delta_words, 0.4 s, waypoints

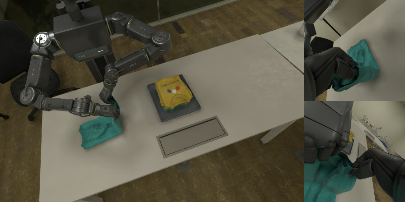R -280 824 464, 13 99 6, 98 -13 14, 0, tips 12 33 105, 18 41 105, 5 44 106, -10 39 102, -23 40 92. L -327 822 562, 11 99 3, 78 -10 62, 0, tips 12 -30 105, 18 -42 105, 3 -40 105, -11 -38 102, -24 -39 92. Base. Camera 997, -8 83 55, 100 10 0

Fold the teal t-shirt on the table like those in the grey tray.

R right 2t506536478i497479489m500489494r500500500l500500500 L right 1 down 1 tipaway 0t507462478i497521488m501509495r500500500l500499500 B500497500
